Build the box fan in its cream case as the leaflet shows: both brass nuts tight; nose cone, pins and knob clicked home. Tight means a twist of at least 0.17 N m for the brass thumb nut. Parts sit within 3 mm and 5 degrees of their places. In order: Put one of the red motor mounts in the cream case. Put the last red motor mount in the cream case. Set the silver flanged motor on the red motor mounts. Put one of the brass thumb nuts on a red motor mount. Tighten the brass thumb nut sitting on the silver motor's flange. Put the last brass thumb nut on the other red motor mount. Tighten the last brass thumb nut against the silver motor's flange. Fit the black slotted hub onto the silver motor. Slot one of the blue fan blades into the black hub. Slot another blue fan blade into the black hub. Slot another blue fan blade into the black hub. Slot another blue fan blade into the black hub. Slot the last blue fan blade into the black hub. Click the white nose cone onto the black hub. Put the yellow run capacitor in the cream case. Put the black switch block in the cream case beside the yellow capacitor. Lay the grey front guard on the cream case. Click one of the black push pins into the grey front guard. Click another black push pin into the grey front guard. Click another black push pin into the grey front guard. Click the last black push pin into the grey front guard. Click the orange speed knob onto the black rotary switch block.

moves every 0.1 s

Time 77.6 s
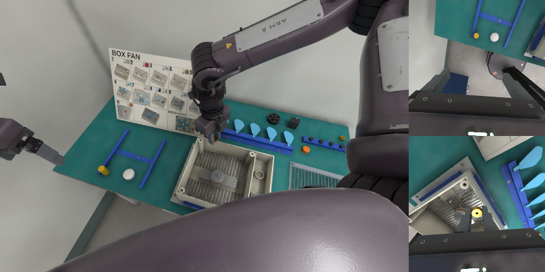C558 R508630326511599491563500578020e563522323 L404590292501600501599500488110e379513222

R489499476500457500500
R489499476500457500500e473488497
R489500475500457500500
R489501475500457501500
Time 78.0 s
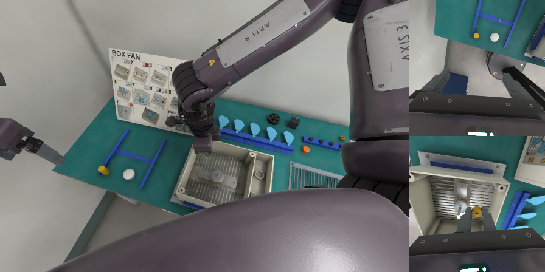C558 R502630316514599500500500600020e552517322 L404591292501600501599500488110e379513222

R488507476500458501500
R489516478500461500500
R493528485500475500500
R498537494500490501500e479522506
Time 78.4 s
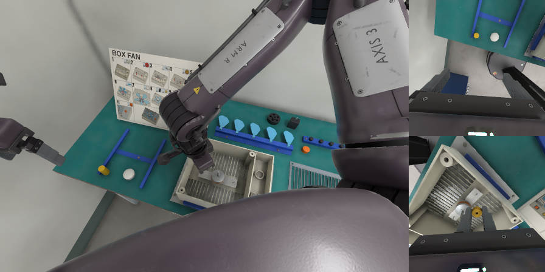C558 R498638307512599507448500586020e540519322 L404591292501600501599500488110e379513222

R501534499e486522506
R502525499e495522507
R502514499500500500500e500520506
R501507499e501514504
